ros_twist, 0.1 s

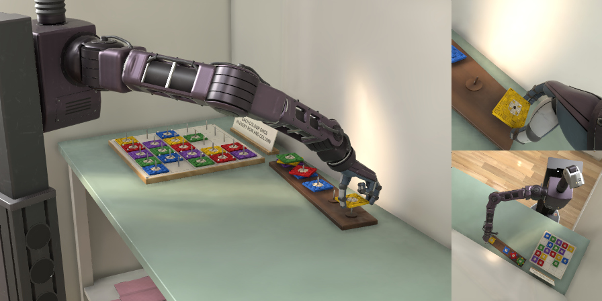R 468 -542 56, 0 0 -100, 92 -39 0, 54, tips 13 6 104, 20 73 105, 6 73 105, -8 34 50, -18 34 46. Base. Camera -774 -1384 717, 66 67 -34, 71 -70 -1

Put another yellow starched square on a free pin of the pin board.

twist: {linear: {x: 0.034, y: 0.124, z: 0.057}, angular: {x: 0.00, y: 0.00, z: 0.00}}
gripper: {position: 0.040}
thumb: {thumb_x: 0.000, thumb_y: 0.000, thumb_z: 0.000}
index: {index_x: 0.000, index_y: 0.000, index_z: 0.000}
middle: {middle_x: 0.000, middle_y: 0.000, middle_z: 0.000}
ring: {ring_x: 0.000, ring_y: 0.000, ring_z: 0.000}
little: {little_x: 0.000, little_y: 0.000, little_z: 0.000}
cmd_vel: {linear: {x: 0.000, y: 0.000}, angular: {z: 0.00}}
